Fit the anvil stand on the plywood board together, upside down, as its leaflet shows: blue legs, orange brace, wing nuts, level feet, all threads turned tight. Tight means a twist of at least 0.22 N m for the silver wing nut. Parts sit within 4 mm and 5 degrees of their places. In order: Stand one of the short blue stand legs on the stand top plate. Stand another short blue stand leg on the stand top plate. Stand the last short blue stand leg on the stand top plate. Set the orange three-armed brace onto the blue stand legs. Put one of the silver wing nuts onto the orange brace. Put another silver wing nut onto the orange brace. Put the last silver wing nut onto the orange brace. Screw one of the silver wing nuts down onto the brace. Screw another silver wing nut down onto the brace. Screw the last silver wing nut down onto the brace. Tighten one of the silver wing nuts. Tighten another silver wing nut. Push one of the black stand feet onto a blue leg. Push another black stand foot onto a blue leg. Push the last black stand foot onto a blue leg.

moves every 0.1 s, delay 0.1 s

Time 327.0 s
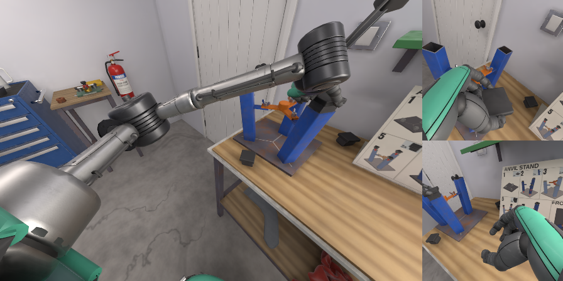C541 R615558257437557552556488582018t515524624i515570625m506544574r490540566l479539559e586595175 L570544336575565514518500402032t514485624i514420625m507455563r490457556l478458551e458542315 E521532

L499511502
L499506501
hold
L500501500
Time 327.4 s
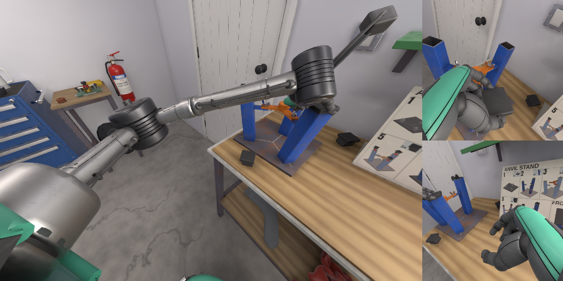C541 R615558257437557552556488582018t515524624i515570625m506544574r490540566l479539559e586595175 L570550337575565514518500402032t514485624i515420625m507455563r490457556l478458551e457544315 E521532

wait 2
Lt501487499i501513499
Lt499500500i500501500
Lt500501500i500499500
Lt500501500i500498500
Lt500501500i500498500
L500501500t500502500i500498500
Lt500506500i500495500m500501505r500502504l501502502
Lt500505500i500497500m500501506l501503503
Lt500503500i500499500m499500510r500502507l500502505
